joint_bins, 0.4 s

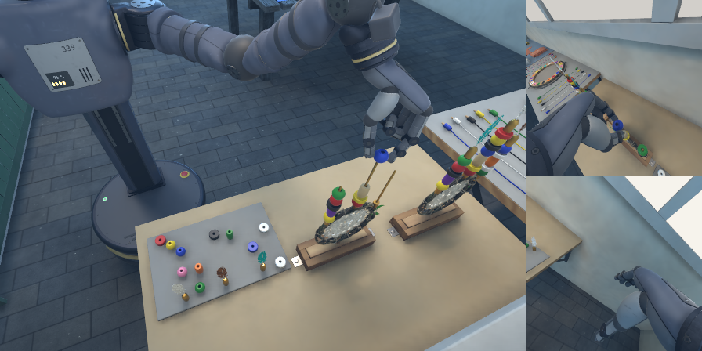R joints 99 51 -67 108 -107 95 -127, 540 -220 1035, 0 0 -100, 100 0 0, 96, tips 15 -12 123, 21 106 124, 4 106 125, -13 107 122, -28 104 102. L joints 88 31 -19 45 16 -95 49, 714 477 1058, 24 -26 -94, -54 -84 9, 9, tips 15 -29 124, 15 -62 125, 7 -43 67, -10 -41 60, -22 -40 54. Torso joints 549. Base. Camera 907 179 1362, -57 27 -77, 41 91 2

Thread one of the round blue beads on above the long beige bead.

128 128 128 128 128 128 128 255 128 128 128 128 128 128 128 128 128 128 128 128 128 128 128 120 130 130 135 129 129 130 0 128 128 128 128 128 128 128 128 128 128 128 128 128 128 128 128 128 128 128
